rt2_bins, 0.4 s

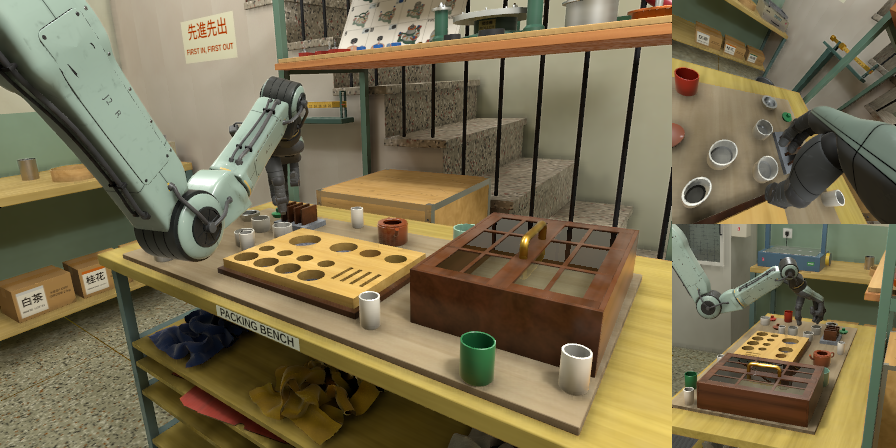R 662 127 102, 0 -1 -100, 78 63 -1, 64, tips 19 14 149, 31 97 150, 8 98 150, -13 49 80. Base. Camera -151 -499 351, 82 49 -29, 50 -87 -5

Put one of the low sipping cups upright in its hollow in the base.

0 130 134 113 126 129 134 114 128 128 128 128 128 128 128 128 128 128 128 128 128 128 128
